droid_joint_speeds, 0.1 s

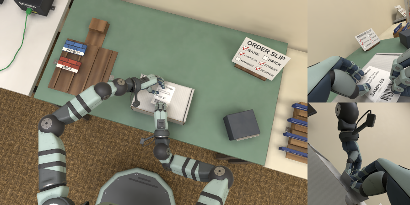R joints 68 21 63 105 -77 51 -145, 554 12 93, 79 22 -58, 55 18 82, 0, tips 13 34 104, 17 43 105, 3 41 105, -11 38 102. L joints 81 34 95 77 30 -8 -70, 623 26 96, -3 -54 -84, -84 47 -27, 20, tips 13 -23 104, 17 -56 105, 3 -56 106, -11 -56 102. Torso joints 654. Base. Camera 311 -51 1190, 22 8 -97, 28 -96 -1

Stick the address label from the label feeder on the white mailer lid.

[0.00, 0.00, 0.00, -0.01, 0.02, 0.00, 0.03, 1.00, 0.000, 0.000, 0.000, 0.000, 0.000, 0.000, 0.000, 0.000, 0.000, 0.000, 0.000, 0.000, -0.05, -0.03, -0.04, -0.03, -0.07, 0.01, -0.02, 0.76, 0.000, 0.000, 0.000, 0.000, 0.000, 0.000, 0.000, 0.000, 0.000, 0.000, 0.000, 0.000, 0.000, 0.000, 0.000, 0.00]
